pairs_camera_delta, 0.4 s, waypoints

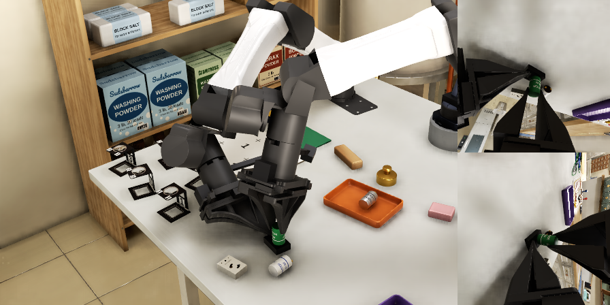R 72 130 1084, 43 84 -33, 20 -44 -87, 0. L 82 119 1046, -20 96 18, 80 27 -54, 20. Camera 696, -7 -85 -52

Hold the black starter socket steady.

R: rotation rx=-0.1 ry=+0.0 rz=+0.1 | L: position x=+0 y=+1 z=+1 rotation rx=+0.0 ry=+1.2 rz=+0.4 grip=-3
